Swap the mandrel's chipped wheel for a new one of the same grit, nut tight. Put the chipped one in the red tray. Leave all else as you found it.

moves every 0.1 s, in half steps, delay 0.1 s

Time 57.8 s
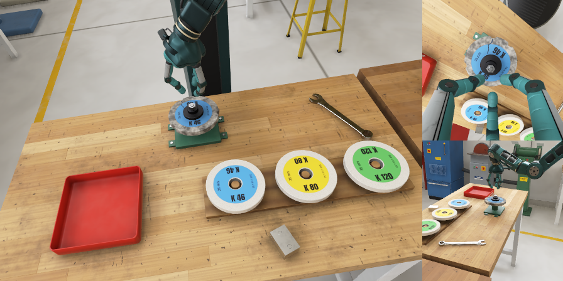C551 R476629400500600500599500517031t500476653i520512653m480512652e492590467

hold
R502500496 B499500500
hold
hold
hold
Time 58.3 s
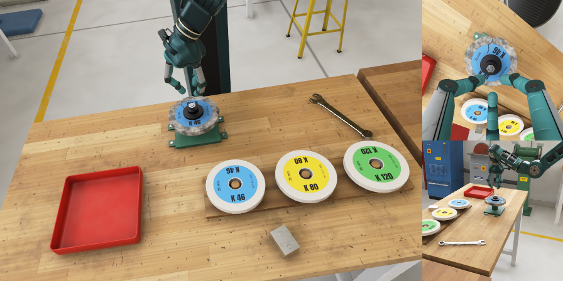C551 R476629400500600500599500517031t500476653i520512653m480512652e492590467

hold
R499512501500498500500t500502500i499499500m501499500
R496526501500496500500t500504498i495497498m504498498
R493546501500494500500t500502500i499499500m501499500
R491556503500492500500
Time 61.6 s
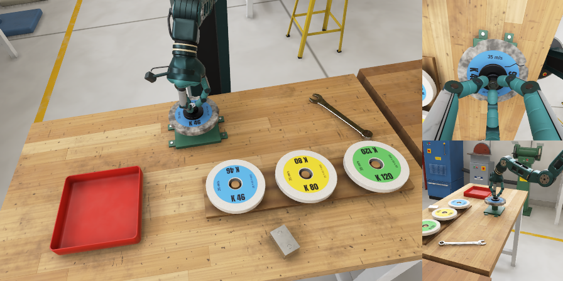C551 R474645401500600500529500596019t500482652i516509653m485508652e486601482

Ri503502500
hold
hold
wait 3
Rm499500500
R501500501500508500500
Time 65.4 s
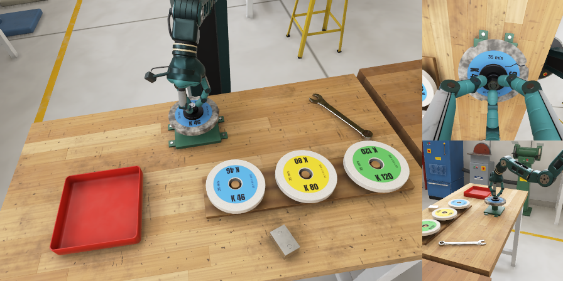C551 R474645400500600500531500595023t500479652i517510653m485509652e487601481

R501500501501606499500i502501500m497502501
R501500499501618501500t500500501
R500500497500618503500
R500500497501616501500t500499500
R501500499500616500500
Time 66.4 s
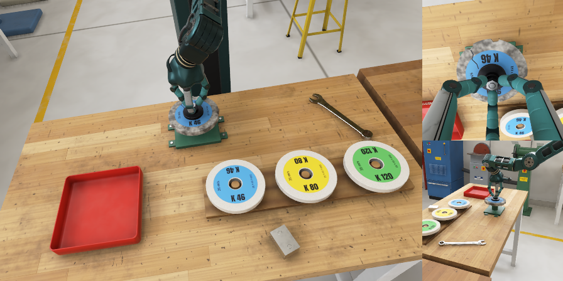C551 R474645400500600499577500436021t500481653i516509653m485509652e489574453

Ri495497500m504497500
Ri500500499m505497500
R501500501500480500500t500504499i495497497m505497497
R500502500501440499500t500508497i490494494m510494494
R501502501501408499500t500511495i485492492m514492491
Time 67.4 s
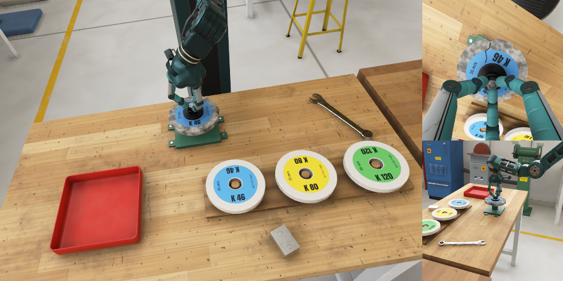C551 R474645401500600500597500526015t500483651i513508652m488507652e491594472

R499500501500382500500t500506498i491495496m508495496
R497500500499382499500t500501499i498499499m502499499
R499500499497396500500t500499500i501500500m499500500
R497500497497438500500t500499500i501501500m499501500
Rt500498500i501501499m499501499
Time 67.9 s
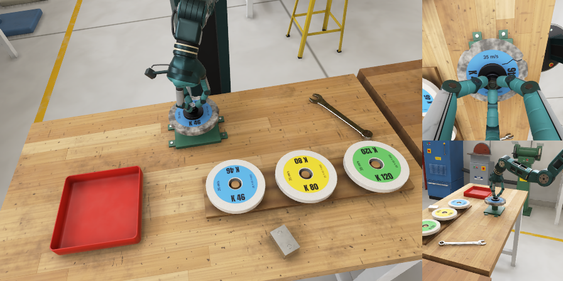C551 R474645401500600500533500594018t500482652i515509653m486508653e487601482

Rt500497500i501501499m499501499
R500502500500500500500t500499500m499501499
Rt500501500i501500500
hold
hold
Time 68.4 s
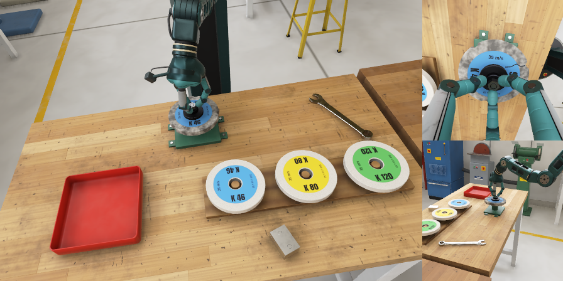C551 R474645400500600499530501596022t500480652i517510652m484509652e486601482

R501500501503546500500t500499500i501501500m498501500
R501500501503592500500m497502500
R501500499501616501500
R501500499501618501500t500499501
R500500497500618503500t500499501
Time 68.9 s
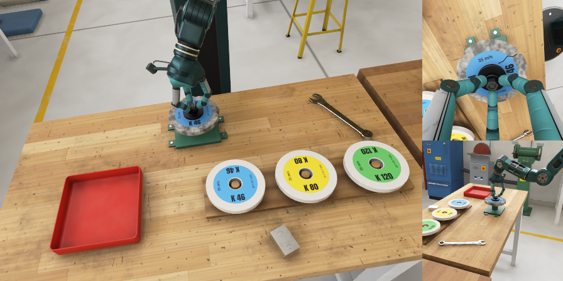C551 R474645401500600501580499561025t500480652i518511652m482511652e490596475

R499500499500618503500
R499500499499616501500
R499498499500616500500t500503500i498499501m501499501
R499498499500610500500t500505500i496498501m503498501
R500500500500604500500t500505500i496498500m504498500
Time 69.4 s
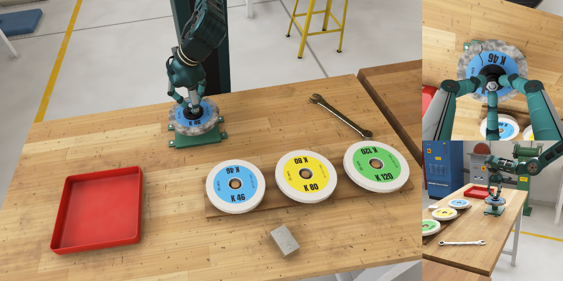C551 R474645401500600500593500462024t500480653i518510653m482511653e490580458

R501500501501574501500i495497500m505497500
R500498500501536501500t500500499i499499499m505497499
R500500500m502499500
R500500500500498500500t500506498i494496497m504497498
R501500501500470500500t500510496i489493494m508495495
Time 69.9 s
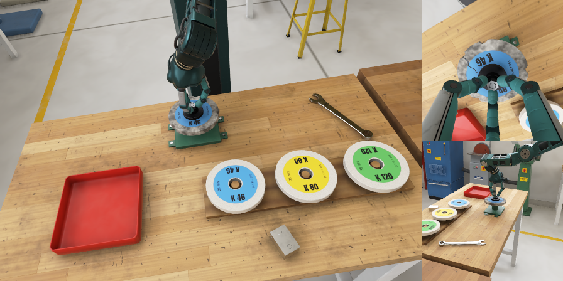C551 R474645400499600501568501427019t500481653i516509653m486508653e489570451

R500500500499432499500m510494494
R500500500500404497500t500509496i489494494m510494494
R500500500500390500500t500510496i488493494m510494494
R501500501500384500500t500511495i487493493m511493493
R501500501500382500500t500512495i486492492m512493493
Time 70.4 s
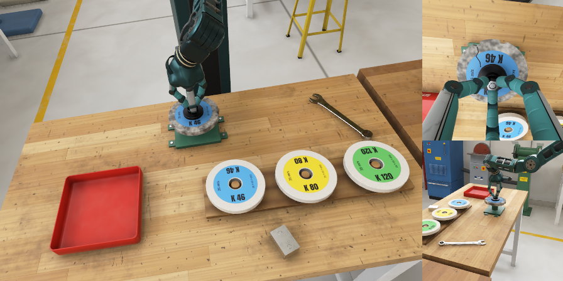C551 R474645401500600501599500489015t500484652i514508652m487508652e491589466

R499500501500384500500
R499500501500384500500
R500500503500382500500t500506497i492496496m507496496
R499500501499382499500t500501500i499500500m501500500
R500500500499404499500t500499500i501500500m499500500
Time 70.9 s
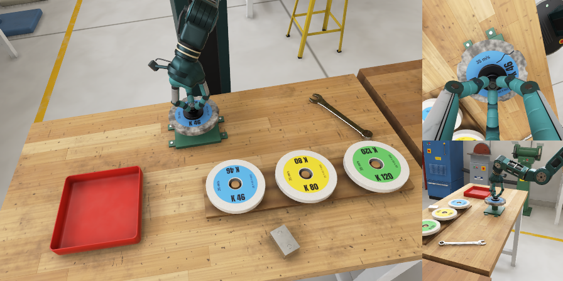C551 R474645401500600501568499574015t500484652i514508652m487508652e489599478

R499500499499448499500t500499500i501501500m499501500
R500500500500484500500t500498499i501501499m499501499
R500500500t500497499i502501499m498501499
R500500500500522500500t500497500i503502500m498501500
R499500501500564500500i502501500m498501500
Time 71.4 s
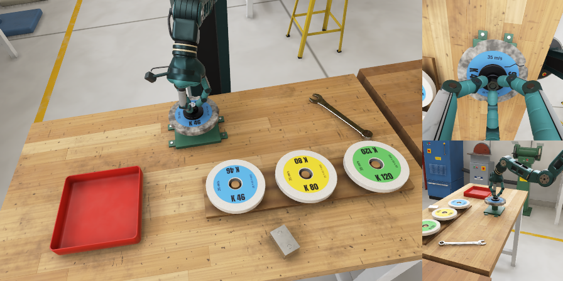C551 R474645401500600500531500595022t500480652i517510652m484509652e487601481

R501500501500600500500
R503500500501616501500t500499500m499501500
R500500497501616501500
R500500497499616501500
R500500497499618501500i501500500
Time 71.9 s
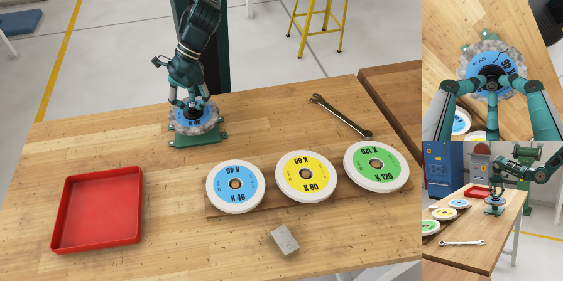C551 R474645401500600501590499544025t500479652i518511652m482510652e491596474

R501500499500618500500
R499498499501614501500t500504500i497498500m503498500
R499498499501608501500
R499498499500596500500t500504500i496498500
R499500501500558500500t500499500i496498500m503498500
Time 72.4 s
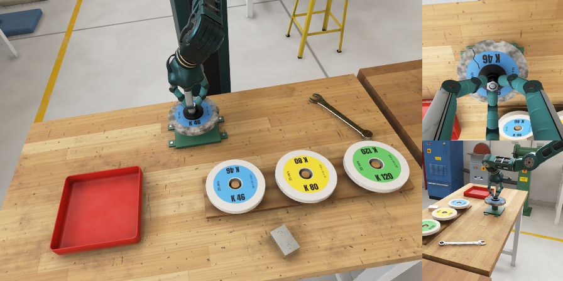C551 R474645400500600501580501440021t500481653i516509652m484509652e489574453

R500500503i499499500m503498501
Rt500499500i501500500m503498501
R501500501500490500500t500503499i496498498m502499498
R500502500500456500500t500507497i491495495m507496495
R501502501500420500500t500510496i487493494m511494493
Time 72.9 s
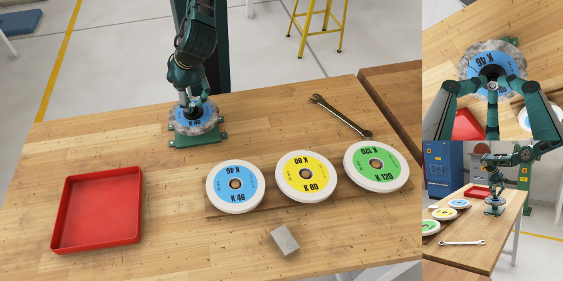C551 R474645400500600500572500431018t500482652i515509652m486508652e489575454

R501500501500398500500t500507497i490494495m509495495
R501500501500388500500t500508497i489494495m510494495
R500500500500384500500t500509496i488493493m511494494
R499500501500382500500i487493493m512493494
R499500501500384500500
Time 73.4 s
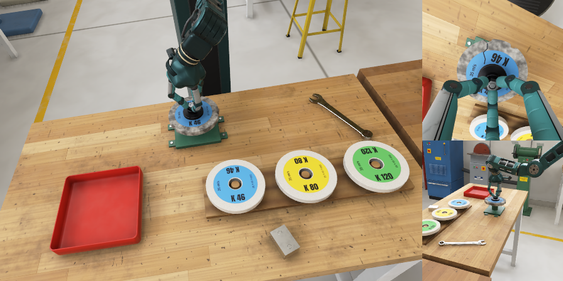C551 R474645401500600501598500518015t500483651i514508652m487508651e491593471

R499500501500382500500t500508497i489494495m510494495
R499500501500382500500t500503499i495497498m504498498
R499500501500386500500t500499500i501500500m499500500
R497500500499420499500t500499500
R499500499499464499500t500498500i501501500m499501500
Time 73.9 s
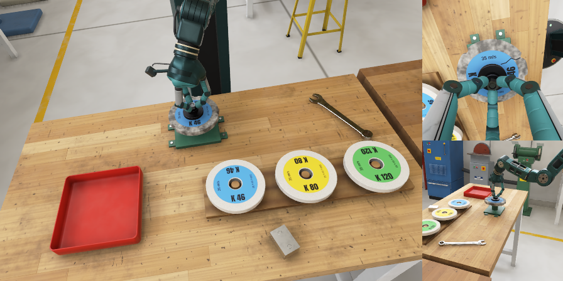C551 R474645401499600501537499593018t500482652i515509652m486508652e487600481

Ri502501499m499501499
R500502500500502500500
R500502500500538500500
R500500503501582501500
R501498501501610501500
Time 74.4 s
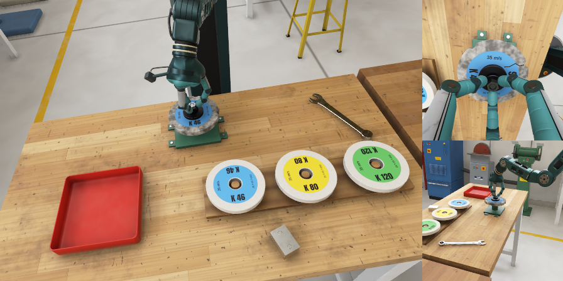C551 R474645401500600500546500589022t500480652i517510651m484509651e488600480

R501500499500616500500t500499500i501501501m498501501
R502500496499618501500
R500500497500618503500t500499500m498501501
R499498499501616501500t500499500
R499498499500616500500t500501500i499500500m501500500
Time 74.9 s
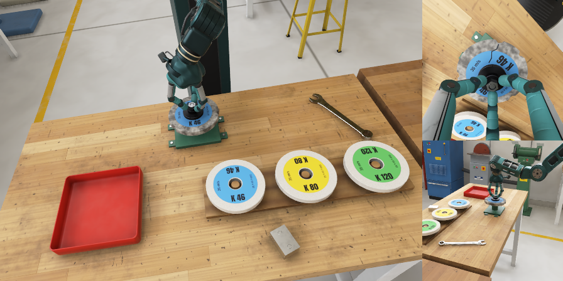C551 R474645401500600501600500506025t500479652i518510652m482510652e491589466

R499498499499612501500t500504500i496498500m504498500
R501500499501606501500
R500500500501582501500t500504500i496498500m504498500
R499498501500542500500t500499500i501500500m502499500
Rt500504498i495497498m505497498
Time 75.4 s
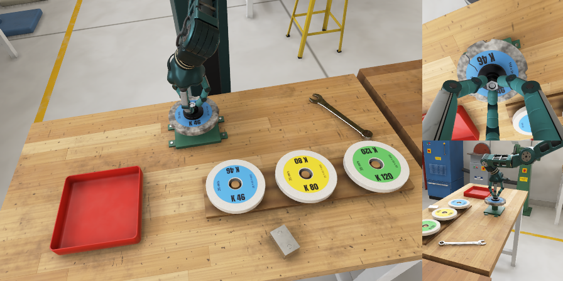C551 R474645400500600501572501431019t500481653i516509653m485508653e489572452

Rt500508497i490494495m509495495
R501500501500478500500t500508497i490494495
R500500500500440500500m509495495
R501500501500408500500
R501500501500392500500i491495495m509495495
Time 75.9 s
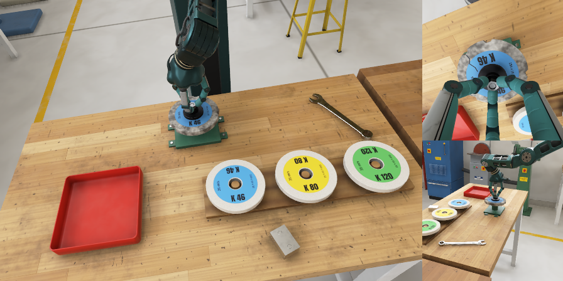C551 R474645401500600500581500441016t500483652i514508652m487508652e490577455

R501500501500386500500t500508496i489494494m510494494
R501500501500384500500t500509495i488493493m512493493
R500500500500382500500
R499500501500382500500
R499500501500382500500t500506498i492496496m508495496
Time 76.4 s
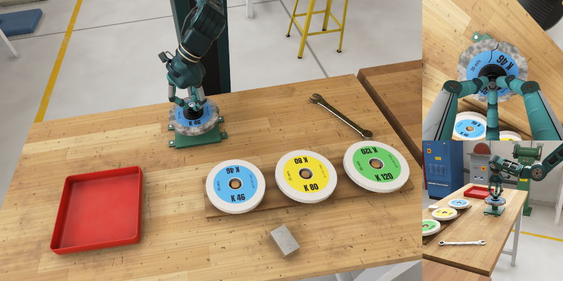C551 R474645401500600501589500545015t500484651i514508652m487507652e490597475

R499500501500382500500t500501500i498499499m502499499
R499500501500396500500t500499500i501500500m499500500
R497500500499438499500t500499500i501501500m499501500
Rt500498500i501501500m499501500
Rt500498500i502501500m499501500
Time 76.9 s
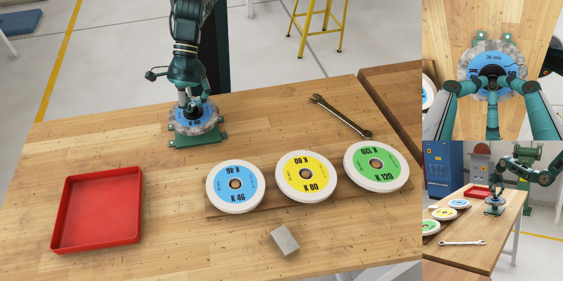C551 R474645401500600500530500595020t500482652i516509652m485509652e487601482

R500500500500500500500
Rm499500499
hold
R500500500500514500500
R501500501500556500500
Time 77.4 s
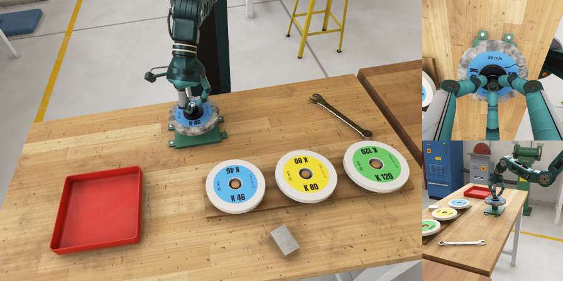C551 R474645401500600500533500595023t500480652i517510652m483510651e487601481

R501500501500594500500
R501500499501614501500m499501501
R503500497501616501500t500499500i501501500m498501501
R502500496499618501500
R499500499499618501500
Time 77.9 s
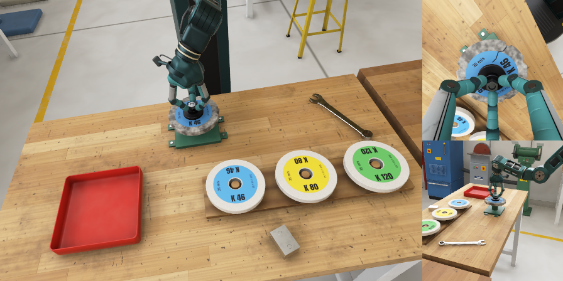C551 R474645401500600501596500529025t500479652i518510652m482510652e491594471

R499498499500618500500t500499500
R500498500500614500500t500503500i497498500m503498500
R499500499501610501500i496498500m504498500
R499500499501600501500t500504500i496498500m504498500
R500498500500566500500t500499500i496498500m504498500
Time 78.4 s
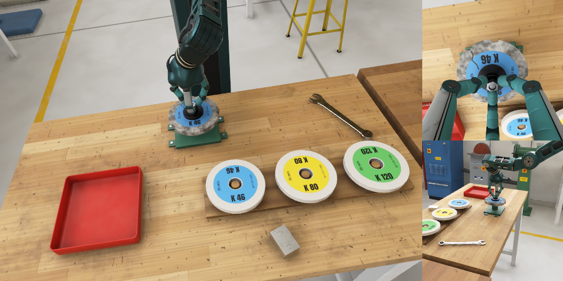C551 R474645401500600500582500442020t500481652i516509652m484509652e490580457

R500500503500528500500t500499500i500500499m504497500
Ri501500500m502499500
R500500503500494500500t500505498i494497497m505497497
R500500500500462500500t500509497i489493495m510494494
R501502501501426499500t500511495i485491492m514492491
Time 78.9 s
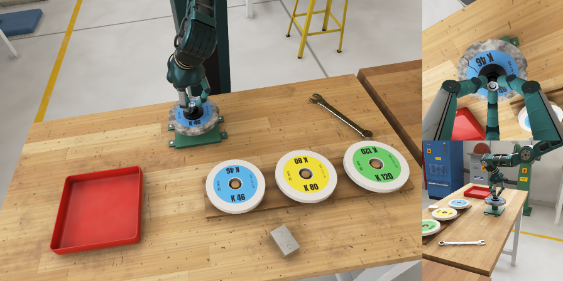C551 R474645401500600500571500429018t500482652i515509652m486508653e489572452

R501500501500400500500t500508497i488493494m512493493
R501500501500388500500t500509496i488493493m512493493
R501500501500384500500i487493493m513493493
R499500501500382500500
R499500501500382500500
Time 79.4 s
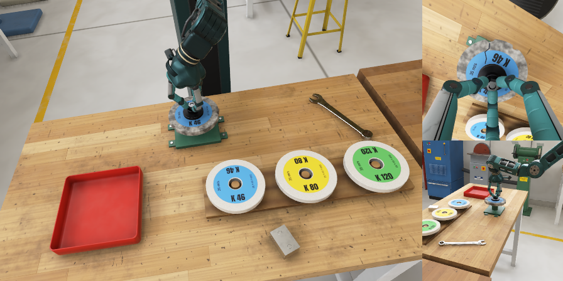C551 R474645401500600501597500524015t500483651i514508652m487507652e491593470

R499500501500384500500m512493493
R499500501500384500500t500504498i494497497m506497497
R499500501499384499500t500499500i500500501m501500500
R497500500499412499500i501500500m499500500
R499500499500456500500t500498500i501501500m499501500
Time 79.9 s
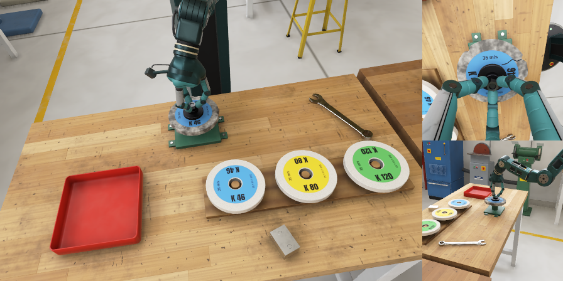C551 R474645401500600500535500594018t500482652i515509653m485508653e487601481

R499500499500488500500t500498500i502501499m499501499
Rt500498500m499501499
R500500500500530500500t500499500
R500500503500574500500t500501500
R501500501500606500500t500501500i501501500
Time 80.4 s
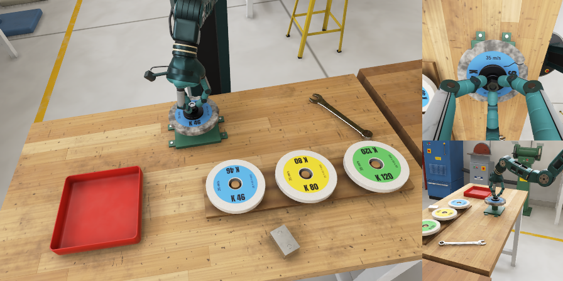C551 R474645401500600501551499586022t500480652i517510652m484509652e488600480

R501500499501616501500t500499500m498501500
R502500496500616503500
R500500497500618503500t500498501i501501501m498501501
R500500500499618501500
R499498499500616500500
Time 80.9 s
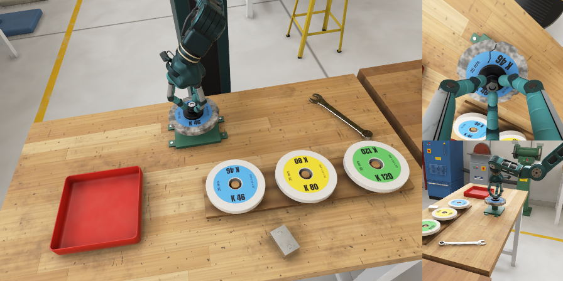C551 R474645401500600500600500500026t500478652i519511653m482511653e492590467

R499498499500612500500t500505500i496497500m505497500
R499498499500608500500
R500500500501588501500t500505500i495497500m505497500
R500500500501550501500t500501500i499500500
R500500503500516500500t500505498i494497497m505497497
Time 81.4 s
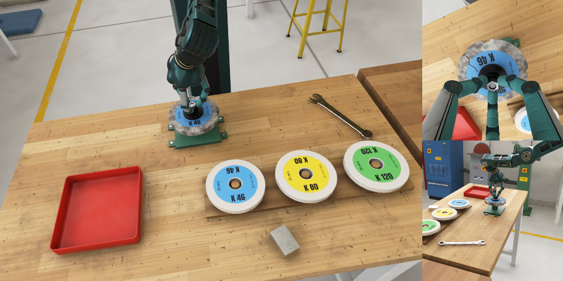C551 R474645400499600501569501428019t500482653i516509653m486508653e489571451

Rt500509495i489494493m510494494
R501500501500484500500t500512494i485491492m513492492
R500500500500448500500i486492492
R500498500500414500500i487492493
R501498501500394500500
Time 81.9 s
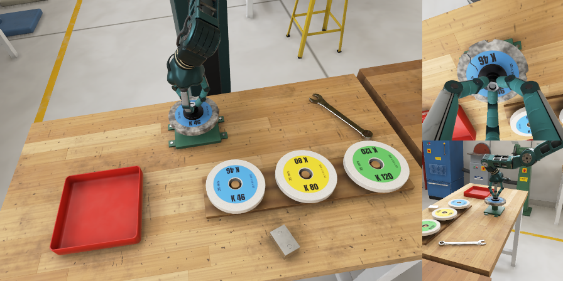C551 R474645401500600500588500453015t500484652i514508652m487507652e490580458

R501498501500386500500
R501498501500384500500
R501498501500384500500
R500498503500382500500
R499498501500382500500t500507497i490494495m509495495
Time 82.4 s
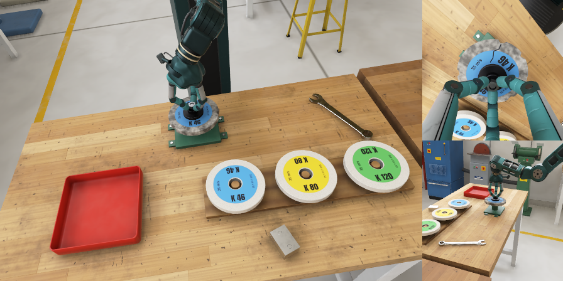C551 R474645401500600501586500551015t500484652i514508652m487507652e490596475

R499498501500382500500t500502499i497498499m503498499
R499498501499390499500t500499500i501500500m499500500
R499498501499430499500t500499500
R499500499499472499500t500499499i501501499m499501499
R500500500t500498499i502501499m499501499
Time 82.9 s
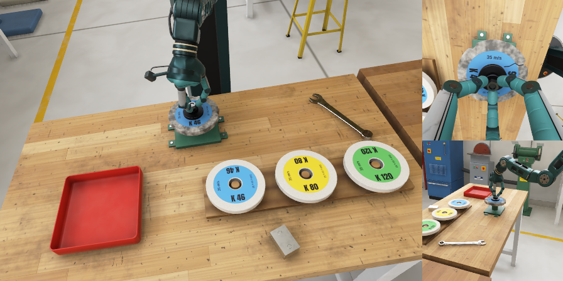C551 R474645401500600500530500595020t500482652i516509652m485509653e487601482

R500500500500508500500t500497500i502501500m498501500
R501500501503546500500i502501500m498501500
R501502501503588500500
R500500500500612500500m498501500
R500500497499616501500
